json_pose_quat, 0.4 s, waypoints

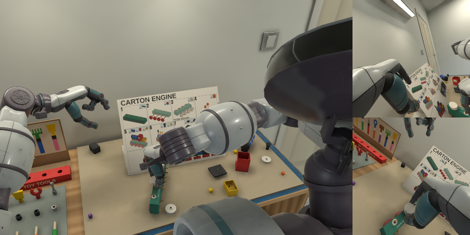R 592 158 111, 0 0 -100, 99 11 0, 19, tips 22 30 154, 23 84 155, 9 56 79. L 773 305 286, 2 -61 -80, -55 66 -51, 34, tips 22 -20 153, 21 -96 154, 9 -54 93. Base. Camera -66 326 822, 78 -28 -56, -33 -94 2
{"right": {"position": [0.592, 0.158, 0.111], "rotation": [0.000, -0.668, -0.744, 0.001], "gripper": 0.019, "thumb": [0.022, 0.030, 0.154], "index": [0.023, 0.084, 0.155], "middle": [0.009, 0.056, 0.079]}, "left": {"position": [0.773, 0.305, 0.286], "rotation": [0.083, 0.274, -0.907, 0.308], "gripper": 0.034, "thumb": [0.022, -0.020, 0.153], "index": [0.021, -0.096, 0.154], "middle": [0.009, -0.054, 0.093]}, "base": [0.000, 0.000, 0.000]}

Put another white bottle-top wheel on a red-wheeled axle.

{"right": {"position": [0.592, 0.159, 0.103], "gripper": 0.004, "thumb": [0.023, 0.036, 0.153], "index": [0.024, 0.078, 0.153], "middle": [0.009, 0.055, 0.080]}, "left": {"position": [0.773, 0.304, 0.286], "thumb": [0.022, -0.021, 0.153], "index": [0.022, -0.096, 0.154]}}
